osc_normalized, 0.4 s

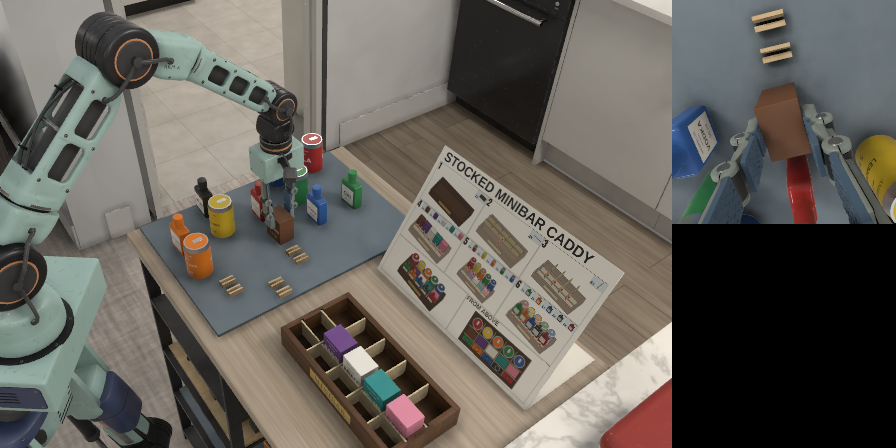R 397 410 953, 0 1 -100, -77 -64 0, 36. Base. Camera 541 -671 1909, -1 74 -67, 100 4 2

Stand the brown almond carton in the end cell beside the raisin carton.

[0.047, -0.123, 0.120, 0.000, 0.000, 0.000, 0.61, 0.000, 0.000, 0.000]
